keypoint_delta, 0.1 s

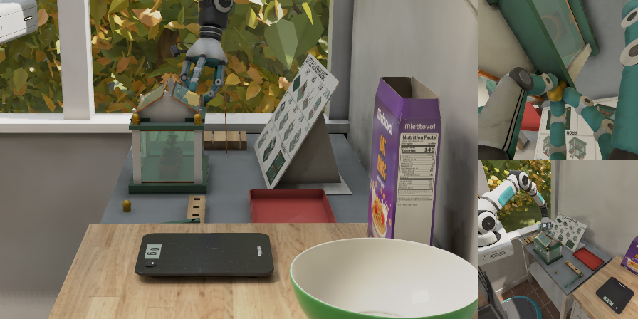R -95 416 1983, -15 91 -38, 97 20 11, 13, tips 0 -15 146, 96 -31 142, 7 11 145, -10 12 146, -96 -31 142. Base. Camera 594, 0 28 96, 100 -1 0

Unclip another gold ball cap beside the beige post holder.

R508505510497491485472488482t500519488i495502502m493490493r510487490l505501503 B500500500
